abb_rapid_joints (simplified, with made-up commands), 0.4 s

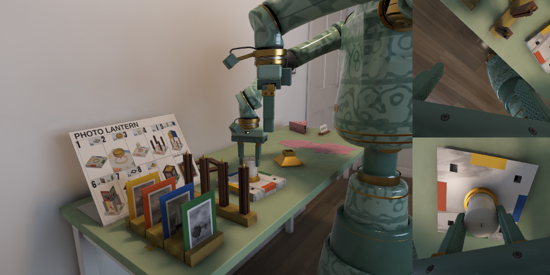R joints 72 -14 -109 52 104 -79 16, 426 100 91, 0 1 -100, 97 -23 0, 45. L joints 105 79 -112 121 117 -96 70, 358 377 281, 0 -1 -100, 0 -100 1, 110. Torso joints 449. Base. Camera 347 1007 394, 24 -94 -23, -97 -23 -5
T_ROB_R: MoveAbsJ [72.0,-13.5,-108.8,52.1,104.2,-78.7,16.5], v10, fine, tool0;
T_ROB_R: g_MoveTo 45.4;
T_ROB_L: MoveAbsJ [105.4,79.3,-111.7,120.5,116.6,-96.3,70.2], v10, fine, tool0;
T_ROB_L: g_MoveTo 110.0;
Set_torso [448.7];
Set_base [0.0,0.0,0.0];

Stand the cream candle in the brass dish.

T_ROB_R: MoveAbsJ [72.3,-13.1,-108.8,53.0,104.2,-78.8,16.9], v10, fine, tool0;
T_ROB_R: g_MoveTo 62.4;
T_ROB_L: MoveAbsJ [102.2,75.5,-111.8,117.9,113.8,-92.3,63.8], v60, fine, tool0;
T_ROB_L: g_MoveTo 70.0;
Set_base [0.0,-0.2,0.0];
